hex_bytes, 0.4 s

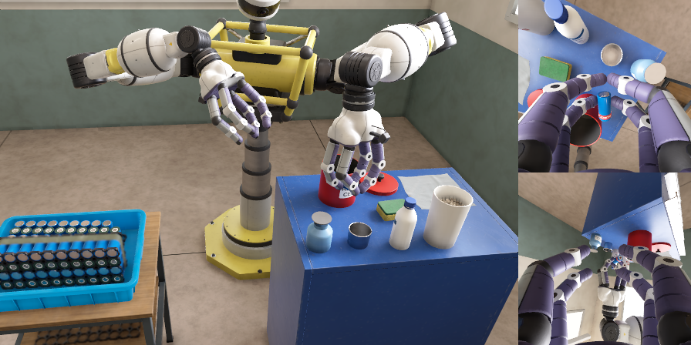R -5 630 1210, 56 64 -53, 56 18 81, 60, tips 30 -43 235, 29 42 235, -29 43 235, -29 -42 235. L 294 718 1049, 7 99 -12, -86 0 -51, 0, tips 29 16 229, 29 -8 226, -29 -26 233, -29 26 233. Camera 1008, 2 55 84, 100 -3 0

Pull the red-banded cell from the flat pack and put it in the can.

8027FF7FE801800801B3D8008008008008008008008008008008008007947A75EC7F59E0802FFF800800800800800800800800800800800800
